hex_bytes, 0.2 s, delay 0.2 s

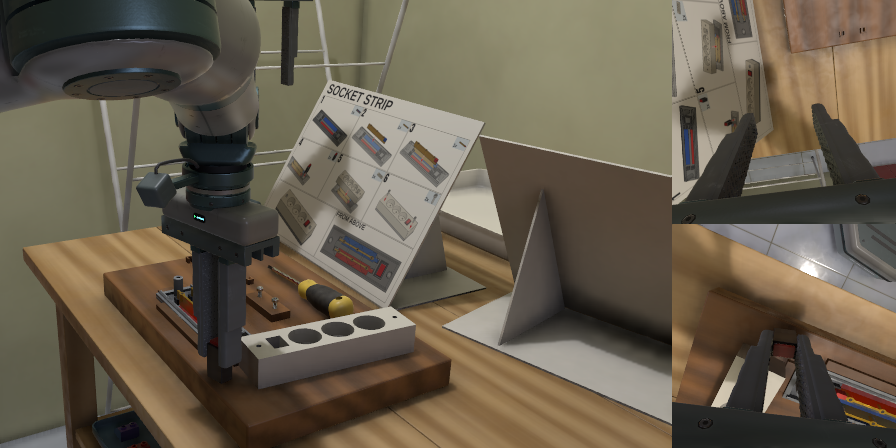R -106 389 717, 0 100 0, -75 0 66, 23. L -99 169 1195, 0 100 0, -84 0 -55, 56. Base. Camera 463, 1 32 95, 100 -5 0

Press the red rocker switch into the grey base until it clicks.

7B583A7117F77FB65DE5D8008008008008008008F9800800800
